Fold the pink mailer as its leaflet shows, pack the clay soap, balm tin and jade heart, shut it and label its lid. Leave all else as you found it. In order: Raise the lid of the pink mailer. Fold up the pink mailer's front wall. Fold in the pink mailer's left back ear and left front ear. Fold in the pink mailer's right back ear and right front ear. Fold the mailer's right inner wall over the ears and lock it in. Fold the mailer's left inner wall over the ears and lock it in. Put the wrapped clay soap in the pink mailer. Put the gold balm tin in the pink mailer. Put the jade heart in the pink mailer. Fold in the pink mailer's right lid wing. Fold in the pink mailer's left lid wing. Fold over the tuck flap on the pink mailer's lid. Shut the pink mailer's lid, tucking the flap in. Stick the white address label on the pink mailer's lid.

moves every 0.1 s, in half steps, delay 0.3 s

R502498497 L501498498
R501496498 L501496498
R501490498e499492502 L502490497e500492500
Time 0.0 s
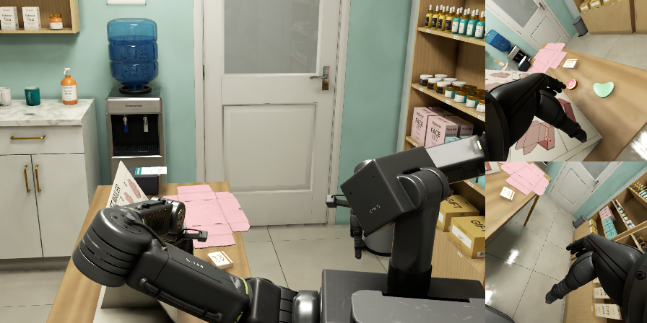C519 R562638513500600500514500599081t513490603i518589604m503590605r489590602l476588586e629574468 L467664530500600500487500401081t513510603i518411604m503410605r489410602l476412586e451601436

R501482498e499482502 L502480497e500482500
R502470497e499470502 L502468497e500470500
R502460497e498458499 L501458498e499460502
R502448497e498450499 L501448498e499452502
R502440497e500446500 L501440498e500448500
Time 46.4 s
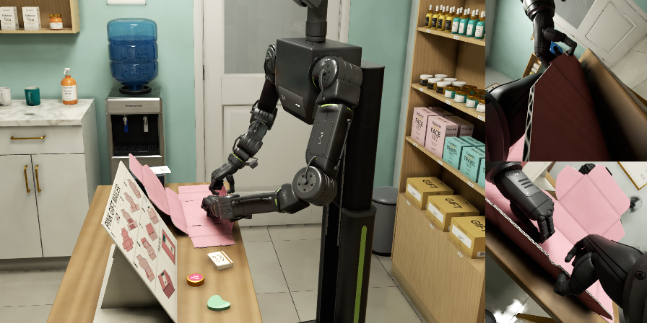C519 R484683688497600499404497472013t514518591i515550592m505537563r492533556l482533550e522633769 L477693666467585542518549415000t512457599i519448605m506451605r492464549l481465544e549636591

R489506501i500495500
R491508501t501506498i501497498m500500499r500500499
R493508502t502513496i502493494m500500497r500500498l500500498
R493506502501500498500t502519493i503488490r500500497
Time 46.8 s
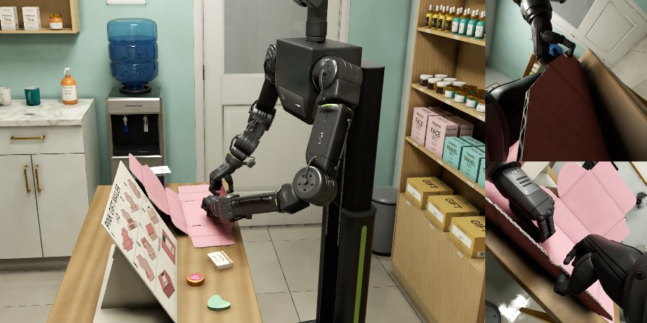C519 R483683687501600500404501472011t513518591i516545592m505537563r492533556l482533550e520633768 L477693666467585542518549415000t512457599i519448605m506451605r492464549l481465544e549636591

Rt502517493i503489491m500500497l501500498
Rt502515493i502489493m500500497r500500497l501501498
Rt503518491i503487492
Rm500500497r500500498l500500498
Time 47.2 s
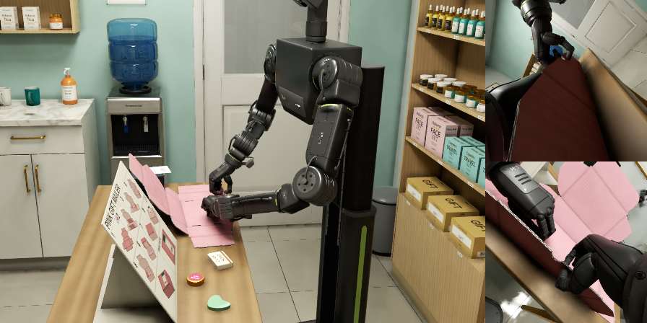C519 R483684688502600501404502472000t514526589i517538587m505537560r492533553l482533548e520633768 L477693666467585542518549415000t512457599i519448605m506451605r492464549l481465544e549636591

R493510502i503487490r500500498l500500498
R496514501t502518489m500500497r500500498
R497518501
Rm500500498r500501498l500501498
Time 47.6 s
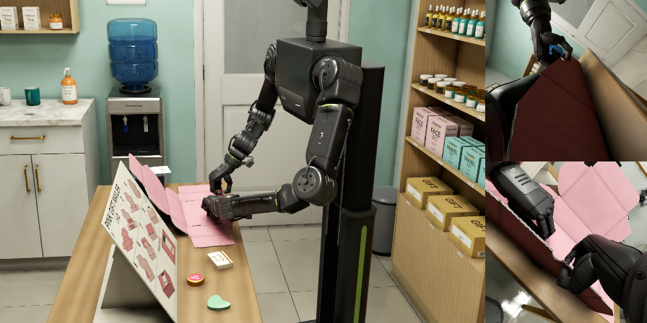C519 R483683688503600501404503472000t514526591i517538589m506537557r492533551l482533546e520633768 L477693666467585542518549415000t512457599i519448605m506451605r492464549l481465544e549636591

R496520501
hold
Rt502518489i503487491m500501499r500501499l500501499
hold
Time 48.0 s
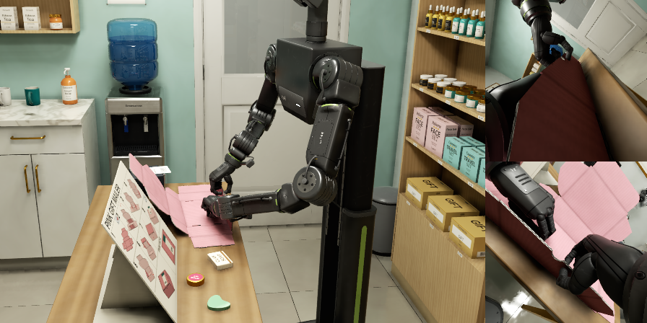C519 R483683688502600501404502472000t515526590i517538588m506537554r492534549l482534544e520633768 L477693666467585542518549415000t512457599i519448605m506451605r492464549l481465544e549636591

hold
R494520500
Ri503487492r499501499
hold
hold
R493520502
R491522503
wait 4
R491524503 L498498487493498496500t501510504i500503500m500500499r500501501
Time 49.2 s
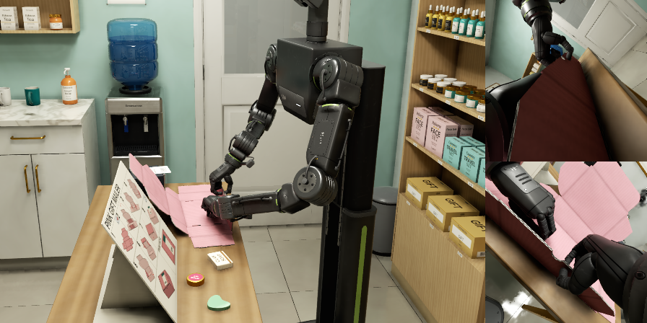C519 R483684688503600500404503472000t515526590i517538587m506538553r491536547l482535543e520633768 L477693666467585541518549415000t512457599i519448605m506451605r492464549l481465544e549636591

L497466465490492492500t500523506i501493501m500489501r500502503l501501502
L494444435489484488500t500534506i501481500m500480501r500503504
L490434408490476484500t500534504i500479500m500476501l501501505e497424400
L483444396491468482500t500525500i500483499m500482500r500501503
L476458398492464480500t500513499m500490499
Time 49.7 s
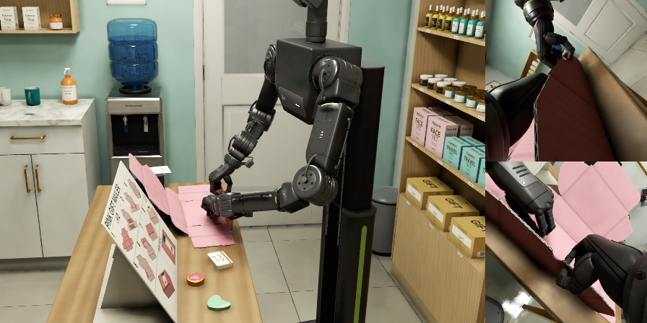C519 R483684688503600500404503472000t515526590i517538587m506538553r491536547l482535543e520634768 L477689661468587537523545413020t512474605i520441606m506442606r492466551l482466546e549633585

L466470409494460479500
L461480420497460478500r500499501
L455486431497458478500
L455492437499458479500r500499501
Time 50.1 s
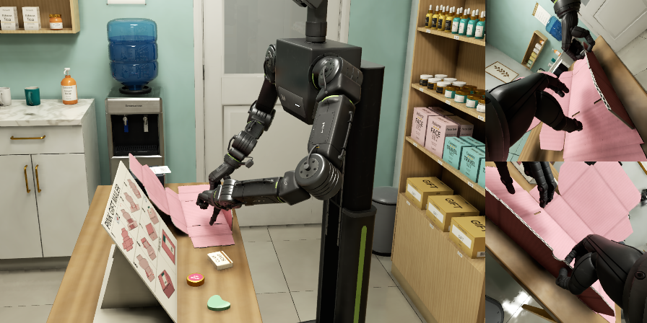C519 R483684688503600500404503472000t515526590i517538587m506538553r491536547l482535543e520633768 L474681644471592526543537418061t512497605i520424605m506424605r492467554l482467550e548620571

L453496438498458480500
L454496441497458482500
L465498457498470487500
hold
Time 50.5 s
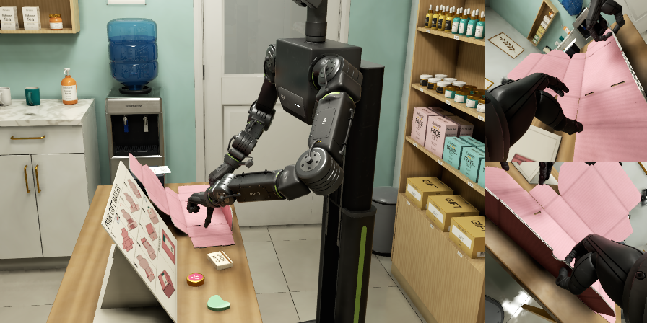C519 R483684688503600500404503472000t515526590i517538587m506538553r491536547l482535543e520633768 L468679633478596519565529430062t512498605i520424605m506424605r492466555l482467550e548618569

hold
L494502500498498499500
hold
hold
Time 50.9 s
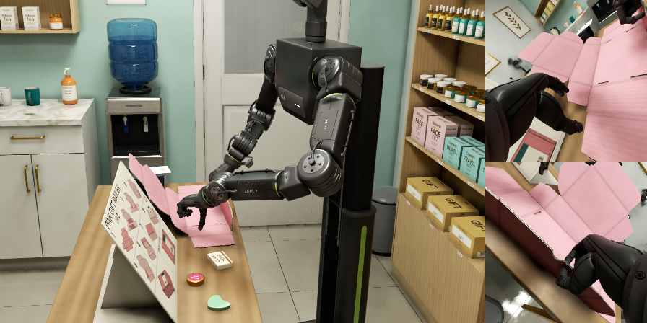C519 R483684688503600500404503472000t515526590i517538587m506538553r491536547l482535543e520633768 L464679627481597516575525439062t512498605i520424605m506424605r492466555l482467550e549619570

L497502501
hold
hold
hold
L493504502
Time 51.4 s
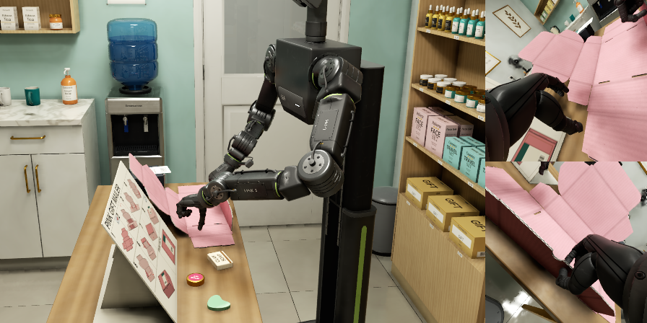C519 R483684688503600500404503472000t515526590i517538587m506538553r491536547l482535543e520633768 L464679627480597515575525439062t512498605i520424605m506424605r492466555l482467550e549619570

L492504504
hold
hold
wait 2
Li499499500m499502500
